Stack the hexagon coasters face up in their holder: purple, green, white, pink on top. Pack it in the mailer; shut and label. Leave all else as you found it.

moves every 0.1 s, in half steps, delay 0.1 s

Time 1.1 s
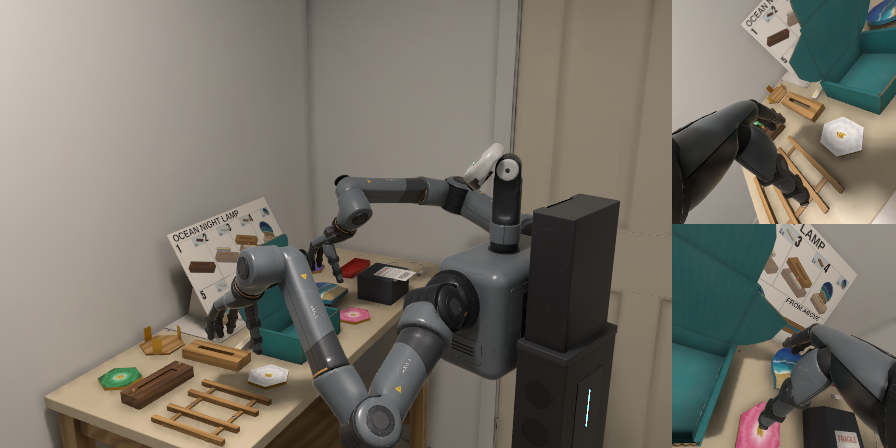C516 R489654661500600500432500573096t517487622i529606624m506607625r482607621e582610692 L448652561501600500568499426096t517513622i529394623m506393625r482393621e512664498

hold
R500498500 L500498500
R500492500e500492500 L500492500e500492500
R500482500e500482500 L500482500e500482500
R502474500e500474500 L502474500e502474500
R502468500e500468500 L502468500e502468500
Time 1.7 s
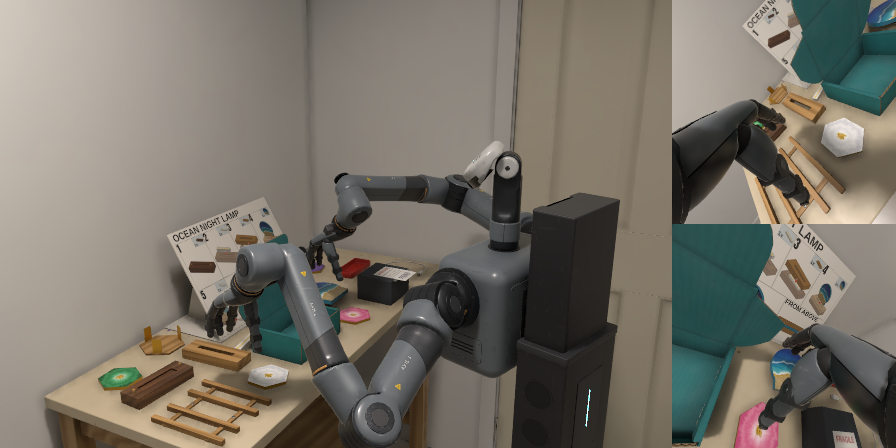C516 R489652662500600500432500573096t517487622i529606624m506607625r482607621e582609692 L448650561501600500568499426096t517513622i529394623m506393625r482393621e512662498

R500462500e500462500 L500462500e500462500
R500456500e500458498 L500456500e498458500
R500448500e500456498 L500448500e494454501
R500450500e500456498 L500450500e494454501
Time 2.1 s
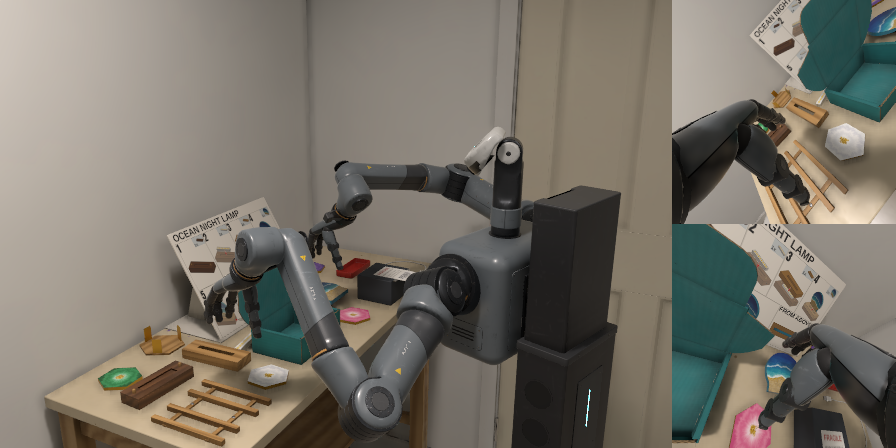C516 R489643662500600500432500573096t517487622i529606624m506607625r482607621e582600692 L448642561501600500568499426096t517513622i529394623m506393625r482393621e512653498

R500460500e500460500 L500460500e500460500
R500462500e500460500 L502462500e500462500
R500460500e500460500 L500462500e500462500
R502464500e500464500 L500464500e502464500
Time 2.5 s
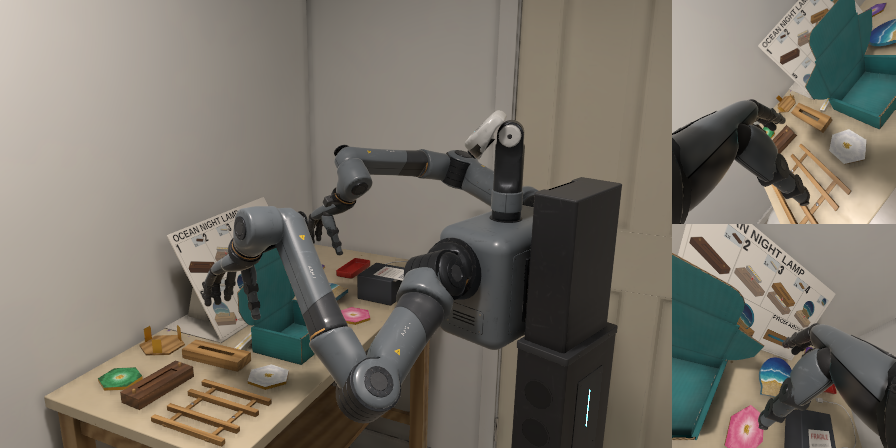C516 R489633661500600500432500573096t517487622i529606623m506607625r482607621e582591692 L448632561501600500568499426096t517513622i529394623m506393625r482393621e511644498

R502462500e500462500 L500460500e500462500
R500462500e500462500 L502460500e500462500
R500460500e500462500 L500462500e500462500
R500462500e500462500 L500464500e500462500
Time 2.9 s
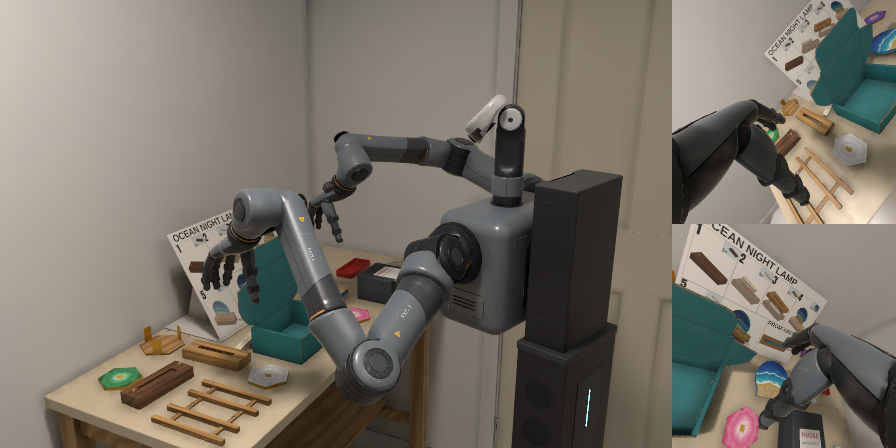C516 R489625662500600500432500573096t517487622i529606623m506607625r482607621e582583692 L448623561501600500568499426096t517513622i529394623m506393625r482393621e511636498

R500462500e500462500 L500462500e500462500
R500462500e500462500 L500462500e500462500
R500464500e500464500 L500462500e500462500
R500462500e500462500 L502462500e500462500
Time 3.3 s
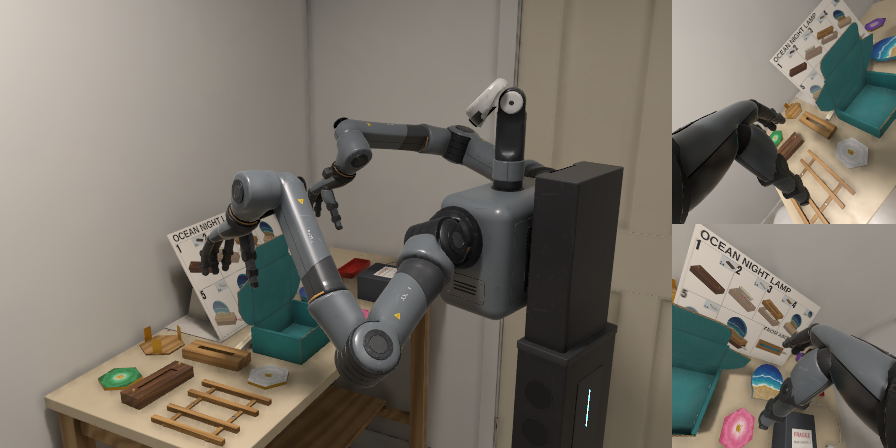C516 R489616661500600500432500573096t517487622i529606624m506607625r482607621e582574692 L448615561501600500568499426096t517513622i529394623m506393625r482393621e511627498

R500462500e500462500 L502462500e500462500
R502462500e500462500 L500462500e500464500
R502462500e500464500 L500462500e500462500
R500464500e500464500 L500464502e500464500
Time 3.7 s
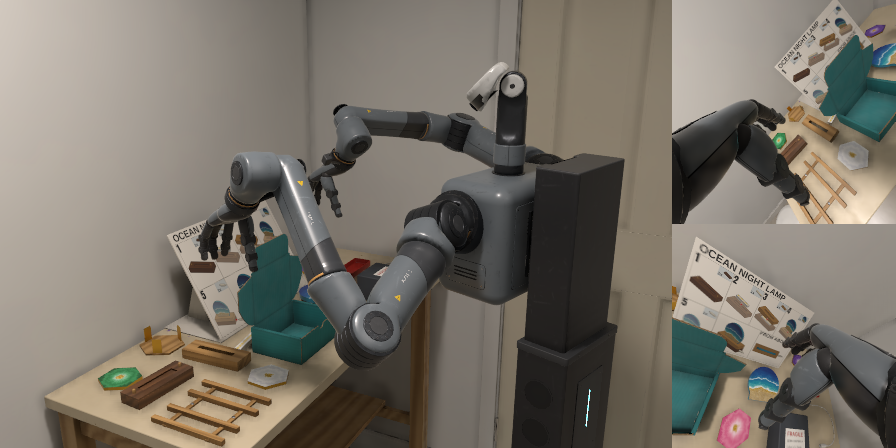C516 R489608661500600500432500573096t517487622i529606624m506607625r482607621e582566692 L448607560501600500568499426096t517513622i529394623m506393625r482393621e511619498

R500464500e500464500 L500464502e500464500
R500464500e500464500 L500464500e502464500
R500462500e500462500 L502462500e502462500
R500462500e500460500 L502462500e500462500
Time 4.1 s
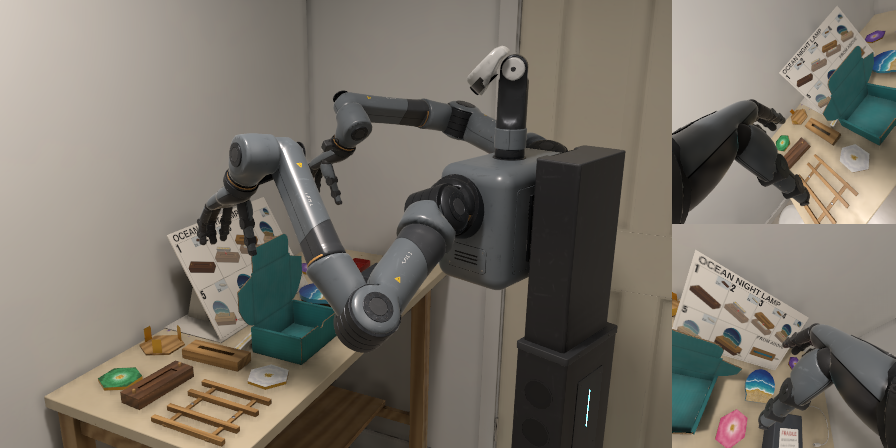C516 R489600661500600500432500573096t517487622i529606623m506607625r482607621e582558692 L448598561501600500568499426096t517513622i529394623m506393625r482393621e511611498

R500462500e500462500 L500462500e500462500
R500460500e500462500 L500460500e500462500
R500462500e500462500 L500462500e500462500
R502464500e500462500 L500464500e502464500
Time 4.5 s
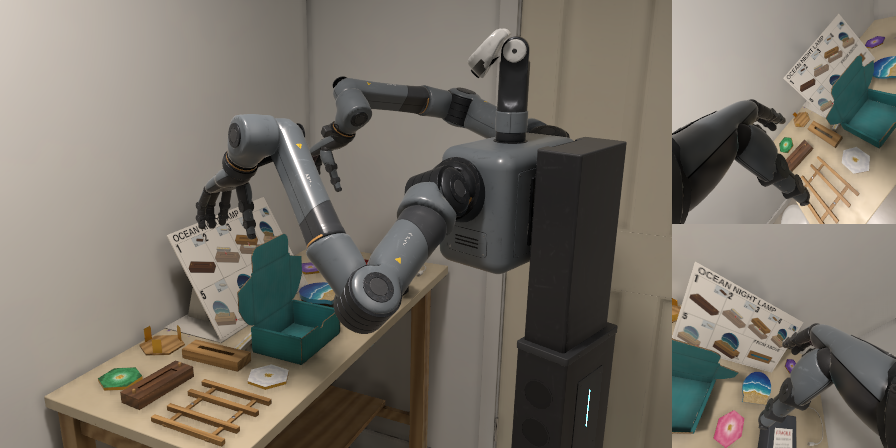C516 R489591661500600500432500573096t517487622i529606624m506607625r482607621e582549692 L448590561501600500568499426096t517513622i529394623m506393625r482393621e511602498

R502462500e500462502 L500462500e500462500
R500460500e500460500 L500460500e500460500
R500464500e500462500 L502462500e502462500
R500470500e500464502 L502470500e506466499
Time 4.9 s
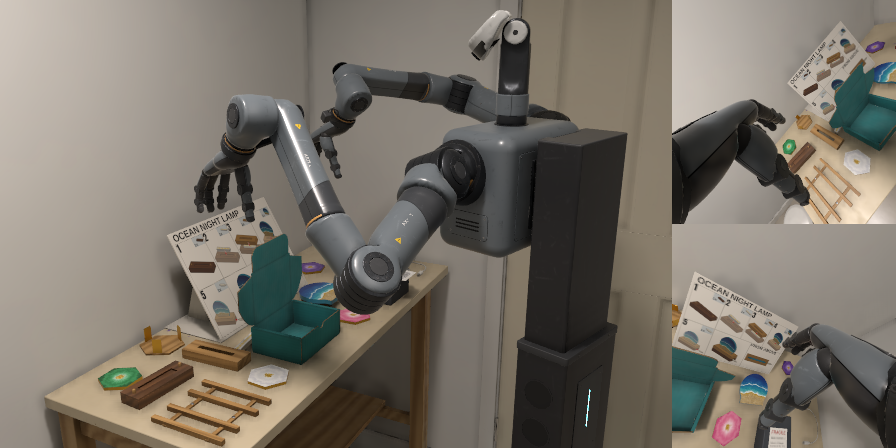C516 R489583661500600500432500573096t517487622i529606624m506607625r482607621e582541692 L448581561501600500568499426096t517513622i529394623m506393625r482393621e512594498

R500478500e500472502 L500478500e506472499
R502486500e500484500 L500486500e502484500
hold
hold
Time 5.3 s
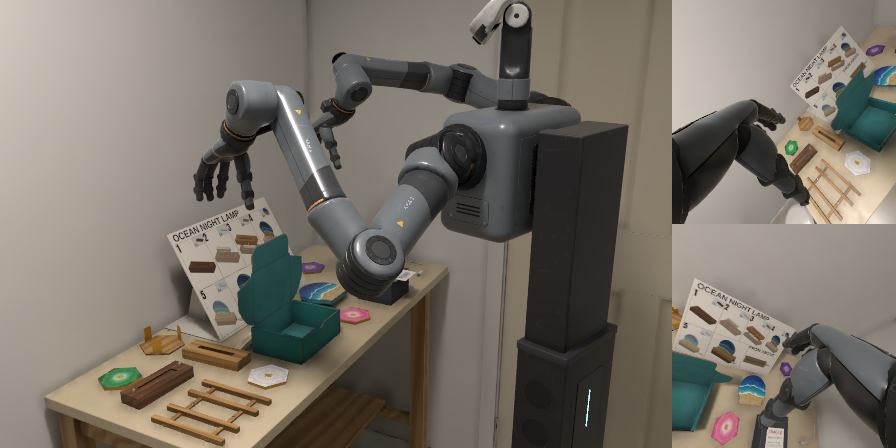C516 R489578661500600500432500573096t517487622i529606623m506607625r482607621e582535692 L448576561501600500568499426096t517513622i529394623m506393625r482393621e513588498

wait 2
R500498500
hold
Lr500502500
Lr502520501
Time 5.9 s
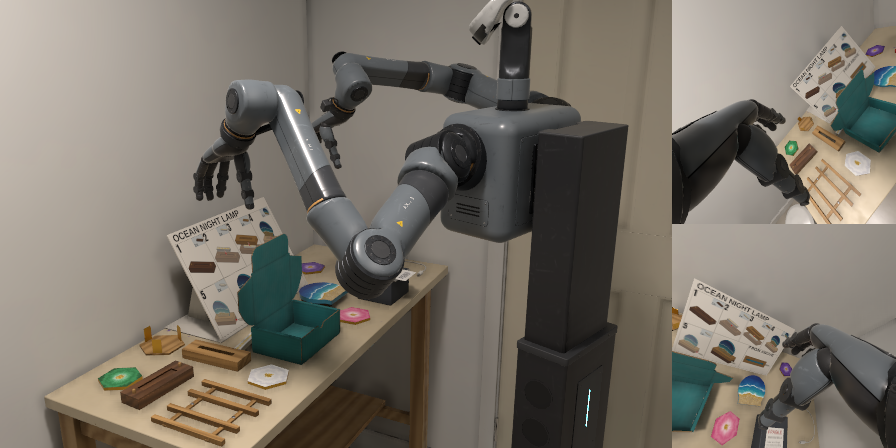C516 R489578661500600500432500573096t517487622i529606623m506607625r482607621e582535692 L448576560501600500568499426096t517513622i529394623m506393625r482393621e512588498

Lr504551488
Lr505561459
Lr503541450
hold
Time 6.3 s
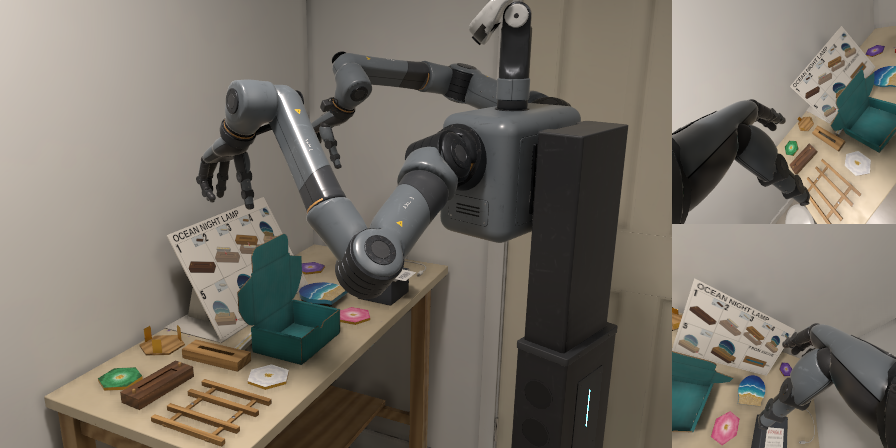C516 R489578661500600500432500573096t517487622i529606624m506607625r482607621e582535692 L448576561501600500568499426096t517513622i529394623m506393625r487446606e512588498

hold
Lr500500494
Lr500500496
Rr500499500
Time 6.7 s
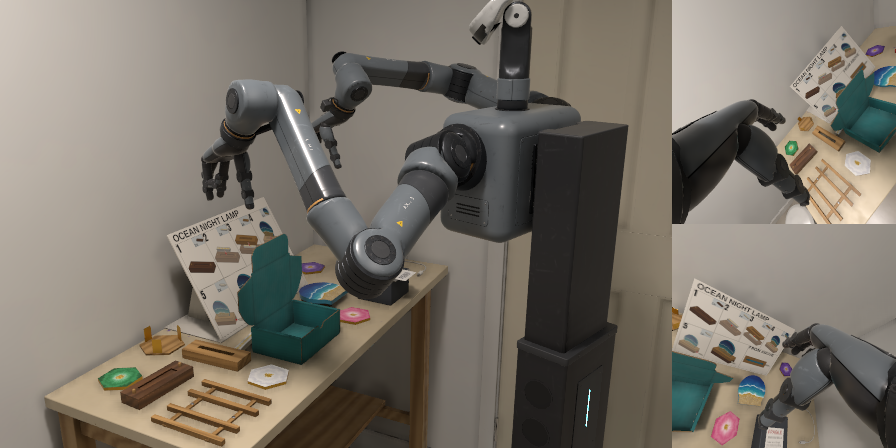C516 R489578661500600500432500573096t517487622i529606623m506607625r482607621e582535692 L448576561501600500568499426096t517513622i529394623m506393625r487460570e512588498

Rr502480501
Rr504449488
Rr505439458
Rr503460449
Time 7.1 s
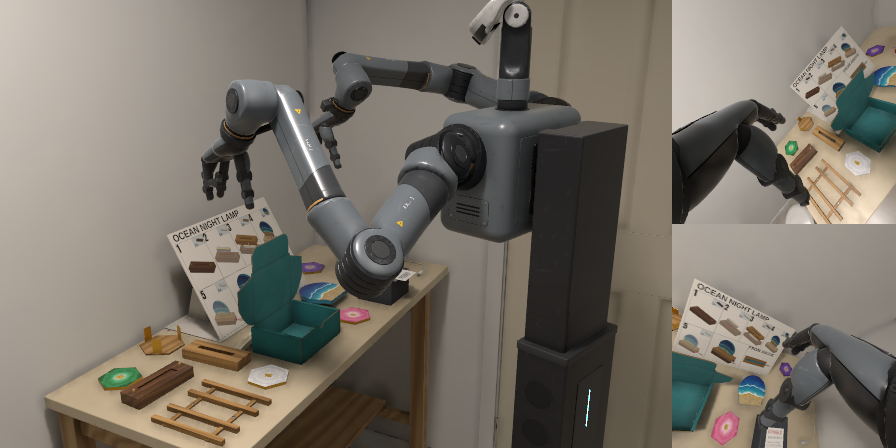C516 R489578661500600500432500573096t517487622i529606623m506607625r484581621e582535692 L448576561501600500568499426096t517513622i529394623m506393625r487460567e512588498

Rr500486462
hold
Rr500500495
hold
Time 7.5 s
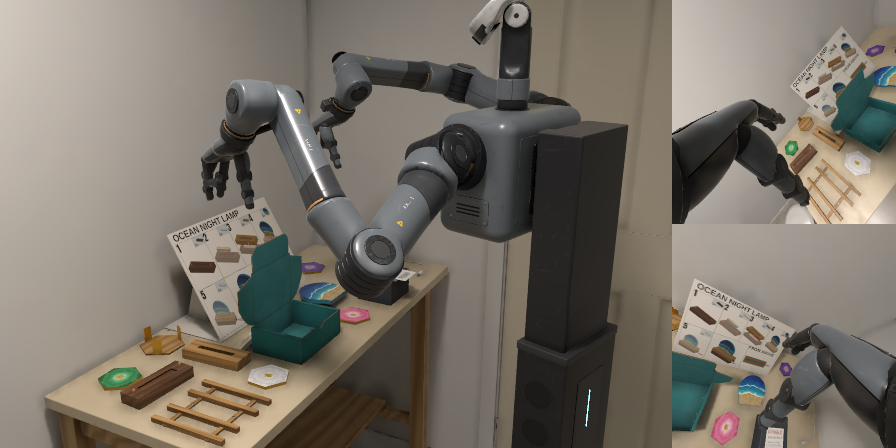C516 R489578661500600500432500573096t517487622i529606623m506607625r487540569e582535692 L448576561501600500568499426096t517513622i529394623m506393625r487460567e512588498

B502500506
B505500517
B509500531
R496502499 L498502498 B512501543
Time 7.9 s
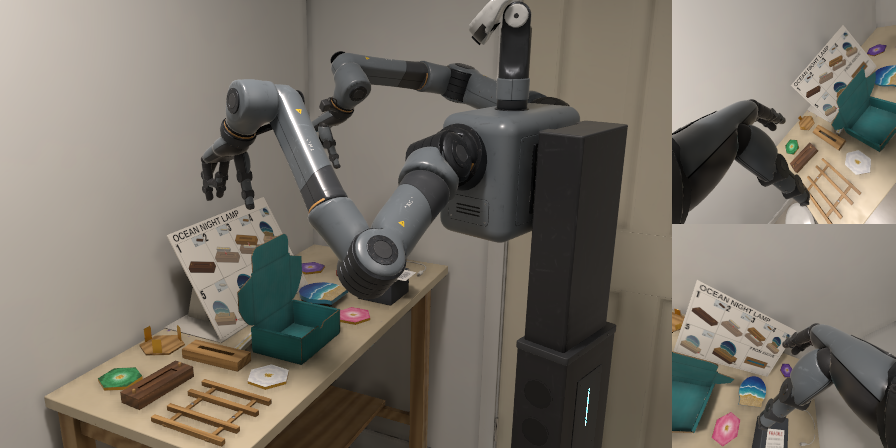C516 R487577660499600500431499572096t517487622i529606623m506607625r487540567e579535692 L448576558500600500569499428096t517513622i529394623m506393625r487460567e513588497

B515501553
L498502496 B517501560
B520501567
R500498498 B521501572
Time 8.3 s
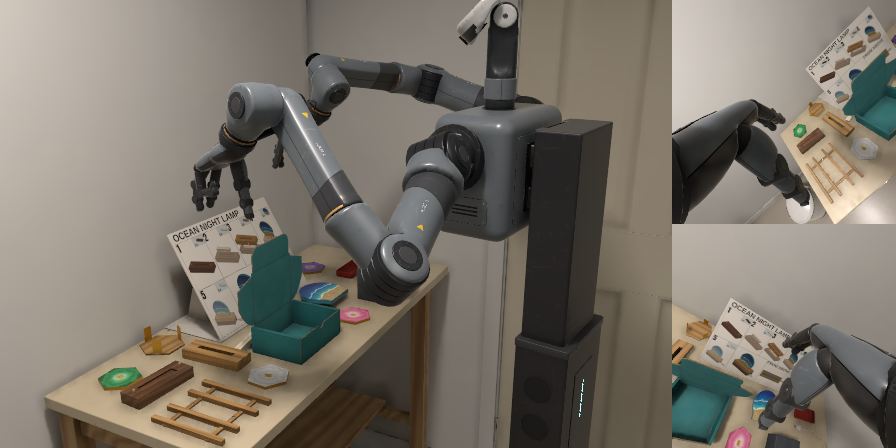C516 R471578646500600500420500560096t517487622i529606623m506607625r487540567e558535692 L449576540501600500579499439096t517513622i529394623m506393625r487460567e523588489

B522502575
L500500498 B523502577
R500500498 B522502574
B521502571
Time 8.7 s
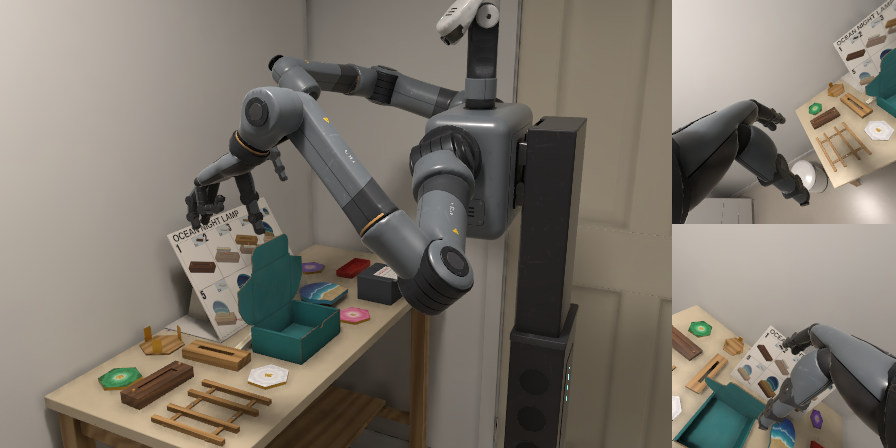C516 R453578622500600500409500541096t517487622i529606623m506607625r487540567e526534686 L455576513501600500591499459096t517513622i529394623m506393625r487460567e538588481

B519501566
B518501559
B515501551
B512501541
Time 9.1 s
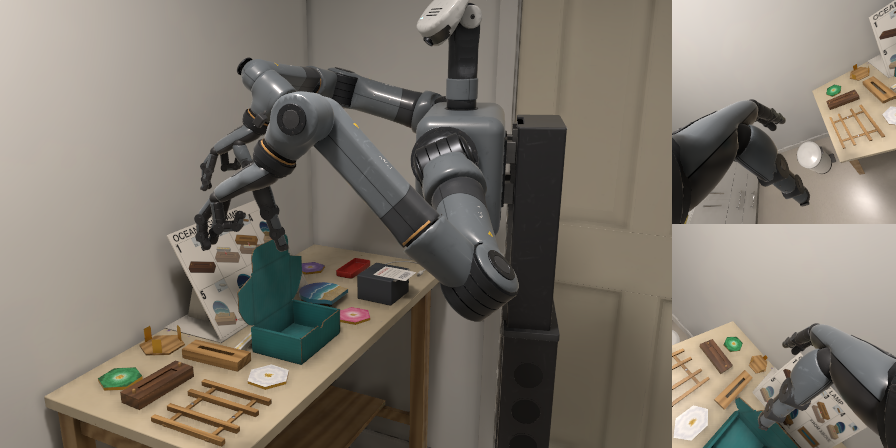C516 R441578597500600500402500521096t517487622i529606623m506607625r487540567e500534675 L465576491501600500598499478096t517513622i529394623m506393625r487460567e554588476

R500500502 L500500502 B509501529
R502498504 L501498504 B505500517
R503498506 B502500505
B500500494
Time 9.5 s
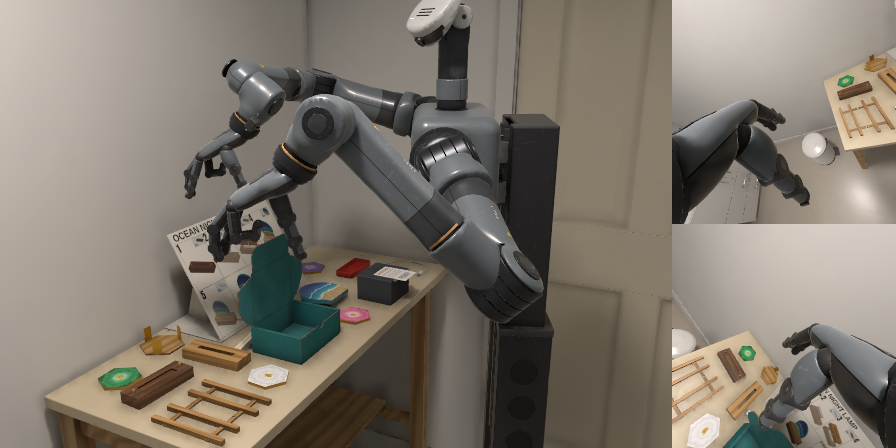C516 R437578584500600500401500512096t517487622i529606623m506607625r487540567e488534668 L471577481501600500599499488096t517513622i529394623m506393625r487460567e561588475

L501498504 B500500485
R500500502 B500500476
B500500468
R499502504 L496500502 B500500460
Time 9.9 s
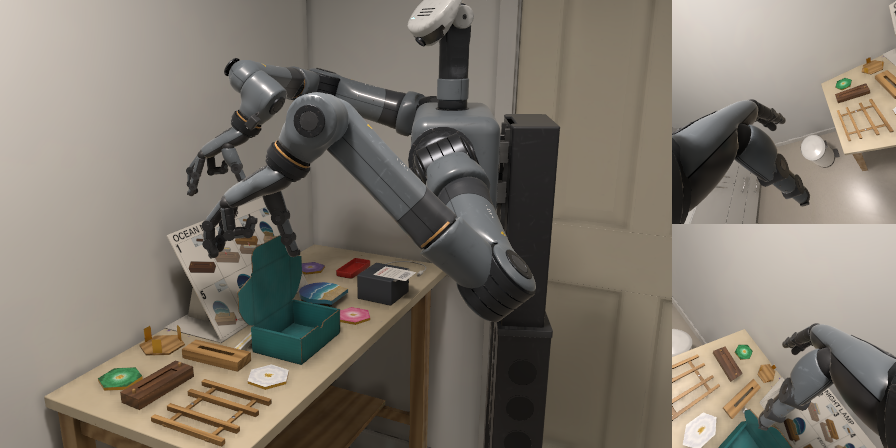C516 R437577590499600500401499515096t517487622i529606623m506607625r487540567e491534671 L467576485500600500599500484096t517513622i529394623m506393625r487460567e556588476

R501500504 B500500452
B500500445
L501498504 B500500441
R500500502 B500500435
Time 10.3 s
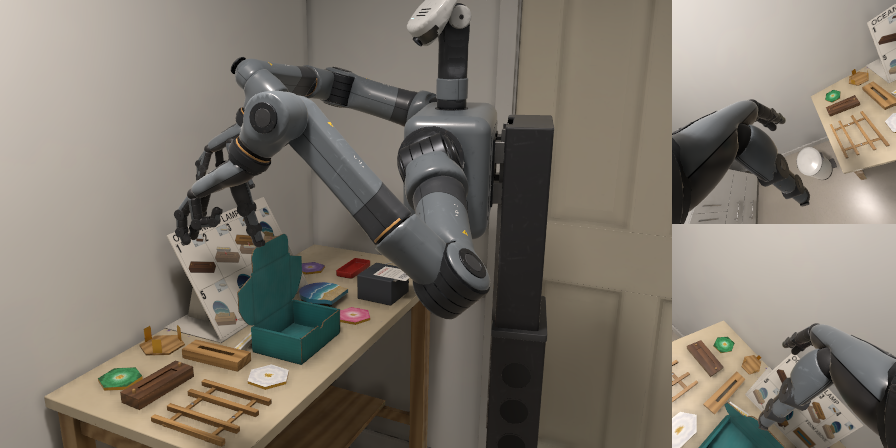C516 R438578609500600500404500529096t517487622i529606624m506607625r487540567e503534682 L452576501501600500595499470096t517513622i529394623m506393625r487460567e540588479

R500500502 B500500429
B500500425
B500500421
B500500419
